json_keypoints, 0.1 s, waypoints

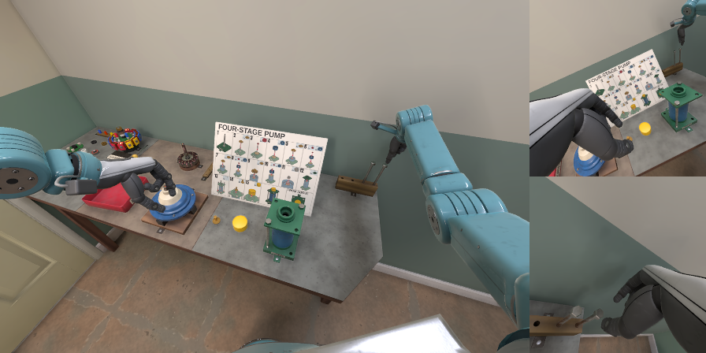R 569 -578 213, 0 0 -100, 52 -86 0, 19, tips 15 23 124, 15 71 125, 7 43 74. L 418 141 341, -14 -31 -94, -91 42 0, 15, tips 15 -26 125, 15 -68 126, 7 -44 74. Base. Camera 113 -16 685, 68 -14 -72, -20 -98 0
{"right": {"points": [569.3, -577.9, 332.5, 559.2, -561.4, 212.5, 579.4, -594.9, 212.6], "thumb": [15.1, 23.0, 124.4], "index": [15.4, 70.6, 125.3], "middle": [6.5, 43.4, 74.4]}, "left": {"points": [435.0, 178.2, 453.6, 401.9, 148.6, 340.7, 433.9, 133.6, 340.8], "thumb": [15.2, -25.7, 124.6], "index": [15.0, -68.2, 125.5], "middle": [6.5, -43.9, 74.4]}, "base": [0.0, 0.0, 0.000]}

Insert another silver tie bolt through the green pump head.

{"right": {"points": [574.1, -574.7, 309.4, 564.5, -558.3, 189.3, 584.7, -591.1, 189.4], "thumb": [15.3, 22.9, 124.4], "index": [15.3, 70.6, 125.2], "middle": [6.6, 43.5, 74.2]}, "left": {"points": [435.2, 178.6, 452.8, 402.0, 149.2, 339.9, 434.4, 133.8, 340.0], "thumb": [15.3, -25.8, 124.5], "index": [15.0, -68.4, 125.3], "middle": [6.5, -44.1, 74.0]}, "base": [0.0, 0.3, 0.001]}
